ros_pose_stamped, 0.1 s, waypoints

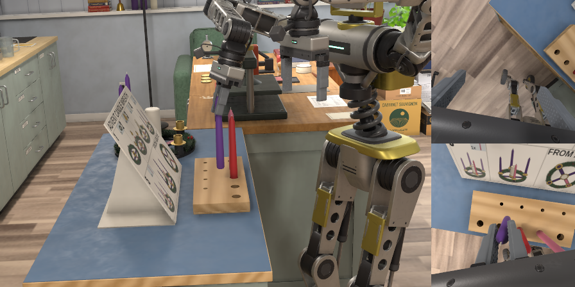R 488 -24 1099, 31 -4 -95, -13 -99 0, 15. L 458 306 1203, 0 0 -100, 0 -100 0, 110. Base. Camera 1261 1358 1507, -46 -83 -30, -87 49 -4
right_pose: {position: {x: 0.4879, y: -0.0239, z: 1.0987}, orientation: {x: 0.986, y: -0.064, z: 0.157, w: 0.010}}
right_gripper: {position: 0.0152}
left_pose: {position: {x: 0.4576, y: 0.3060, z: 1.2035}, orientation: {x: 1.000, y: 0.000, z: 0.000, w: 0.001}}
left_gripper: {position: 0.1100}
base: {forward: 0.0000, left: 0.0000, turn_left: 0.000}

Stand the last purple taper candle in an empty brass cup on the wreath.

right_pose: {position: {x: 0.4808, y: -0.0995, z: 1.1049}, orientation: {x: 0.986, y: -0.064, z: 0.155, w: 0.012}}
right_gripper: {position: 0.0001}
left_pose: {position: {x: 0.4576, y: 0.3054, z: 1.2029}, orientation: {x: 1.000, y: 0.000, z: 0.000, w: 0.000}}
base: {forward: -0.0001, left: 0.0000, turn_left: 0.000}
